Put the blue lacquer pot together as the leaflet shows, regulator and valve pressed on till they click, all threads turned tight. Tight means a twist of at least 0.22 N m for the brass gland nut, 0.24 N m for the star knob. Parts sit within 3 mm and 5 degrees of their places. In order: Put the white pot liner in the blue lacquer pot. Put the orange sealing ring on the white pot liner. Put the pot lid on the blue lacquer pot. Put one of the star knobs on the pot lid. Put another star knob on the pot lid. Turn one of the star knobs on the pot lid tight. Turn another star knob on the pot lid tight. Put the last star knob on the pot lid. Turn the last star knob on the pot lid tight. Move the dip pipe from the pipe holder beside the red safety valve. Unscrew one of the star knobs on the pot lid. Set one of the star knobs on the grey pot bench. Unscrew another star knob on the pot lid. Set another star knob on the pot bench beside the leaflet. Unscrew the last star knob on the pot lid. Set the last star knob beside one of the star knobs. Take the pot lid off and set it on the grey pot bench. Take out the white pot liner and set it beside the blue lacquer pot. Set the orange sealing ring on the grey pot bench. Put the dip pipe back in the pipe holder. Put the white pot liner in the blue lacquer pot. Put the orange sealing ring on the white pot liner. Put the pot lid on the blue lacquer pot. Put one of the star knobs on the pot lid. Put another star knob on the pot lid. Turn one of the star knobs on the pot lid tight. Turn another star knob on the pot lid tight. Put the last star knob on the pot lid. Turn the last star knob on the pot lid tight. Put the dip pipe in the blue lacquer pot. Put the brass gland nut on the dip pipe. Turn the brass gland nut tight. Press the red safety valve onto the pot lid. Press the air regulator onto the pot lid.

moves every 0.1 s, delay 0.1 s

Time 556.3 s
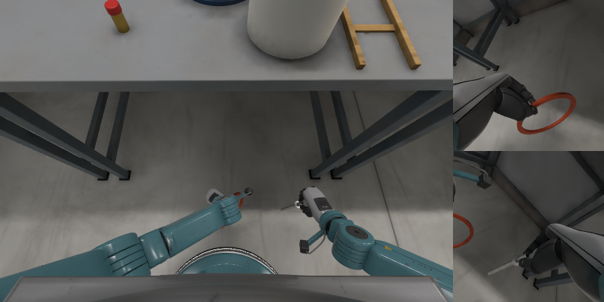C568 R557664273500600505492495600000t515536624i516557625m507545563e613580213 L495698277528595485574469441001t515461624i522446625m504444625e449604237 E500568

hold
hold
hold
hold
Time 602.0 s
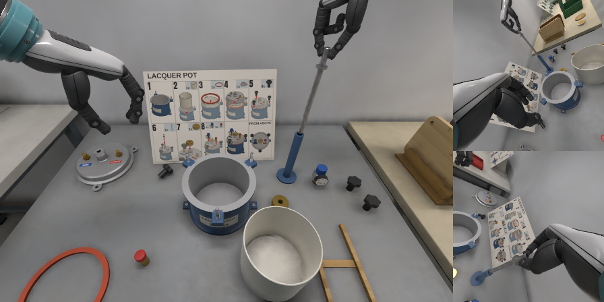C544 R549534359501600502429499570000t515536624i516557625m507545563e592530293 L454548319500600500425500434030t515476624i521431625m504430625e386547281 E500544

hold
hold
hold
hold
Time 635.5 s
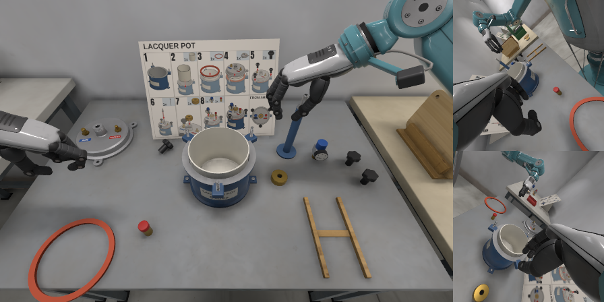C550 R531564331494600501402494517018t515530624i521563625m504563625e603551287 L419582302501600500401501487015t517474607i517433608m506456574e363545240 E500550

R509490501499500493500 L463538481500518501500t500499499i500502499
R503496501 L463538481500518501500t500495499i500504498m500500498
L462538480500519500500t501498500i500499500m500501500
L463538480500519500500m500500501
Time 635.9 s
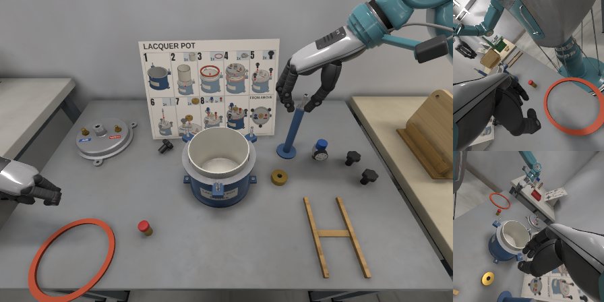C550 R533561331500600500402500517018t515530624i521563625m504563625e602548288 L401600293501600500401501517011t517472606i518435607m506457574e362535234 E500550

L468536483500516501500t500501501m500500501
L475533487499513501500
L484528491499509501500
L491525495500505501500
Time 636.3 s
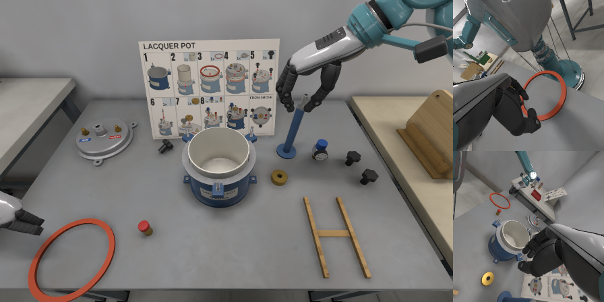C550 R533561331500600500402500517018t515530624i521563625m504563625e603548288 L392613288500600500406501533013t517473606i517433607m506457574e362540235 E500550

L496522498
L499520499
L500514500
hold
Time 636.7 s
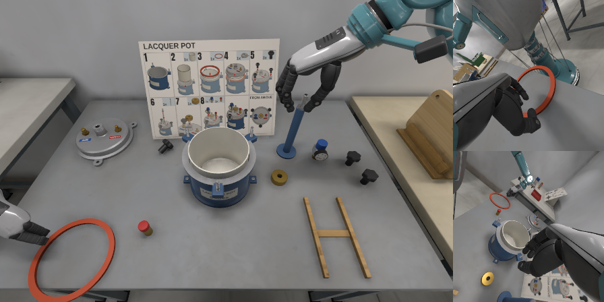C550 R533561331500600500402500517018t515530624i521563625m504563625e603548288 L391620288500600500406500534013t517473607i517433607m506457574e363545236 E500550

hold
hold
hold
L500505500t500499500i500501500
L500511499t500497499i500503499m500500499
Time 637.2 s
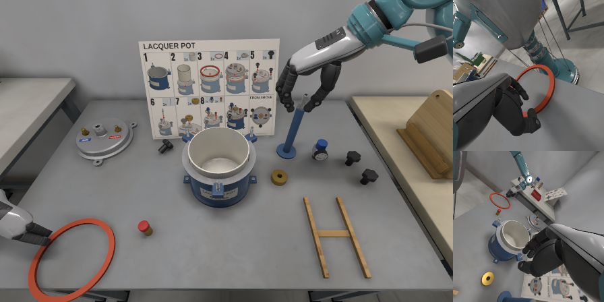C550 R533561331500600500402500517018t515530624i521563625m504563625e603548288 L391621288500600500406500534013t517473607i517433607m506457574e363546236 E500550

L500515499t500499500i500501500m500499500
L500516500m500500501
L500514500m500500501
L501512500
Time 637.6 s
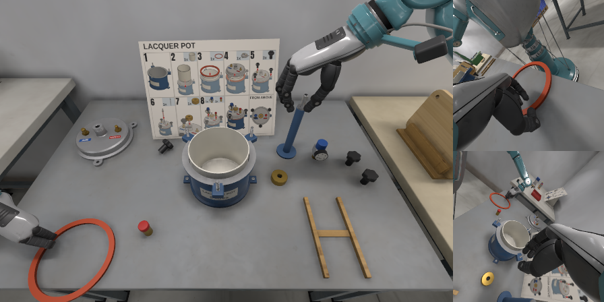C550 R533561331500600500402500517018t515530624i521563625m504563625e603548288 L391627288500600500406500534011t517471606i518434607m506457574e364550236 E500550

L500509500500500500500
L500507500
hold
hold
